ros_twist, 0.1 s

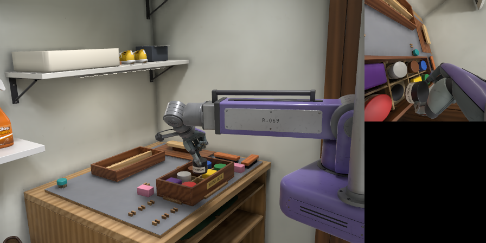R 526 102 135, -29 -27 -92, 68 -74 0, 25, tips 16 14 122, 15 75 123, 7 32 70, -8 29 64, -17 31 56. Base. Camera -305 890 535, 74 -63 -22, -66 -75 -3

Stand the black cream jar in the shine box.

twist: {linear: {x: 0.005, y: -0.016, z: -0.091}, angular: {x: 0.00, y: 0.00, z: 0.00}}
gripper: {position: 0.009}
thumb: {thumb_x: 0.000, thumb_y: 0.000, thumb_z: 0.000}
index: {index_x: 0.000, index_y: 0.000, index_z: 0.000}
middle: {middle_x: 0.000, middle_y: 0.000, middle_z: 0.000}
ring: {ring_x: 0.000, ring_y: 0.000, ring_z: 0.000}
little: {little_x: 0.000, little_y: 0.000, little_z: 0.000}
cmd_vel: {linear: {x: 0.000, y: 0.000}, angular: {z: 0.00}}
